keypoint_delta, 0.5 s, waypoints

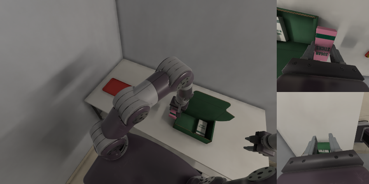R 577 674 145, 10 98 18, -46 21 -87, 40. L 246 726 372, 4 100 9, -88 -1 48, 49. Base. Head 29 54. Camera 844, 0 81 58, 100 0 0

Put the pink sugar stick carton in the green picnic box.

R500500500 L627518441506501497498500501 B500500500 E500500
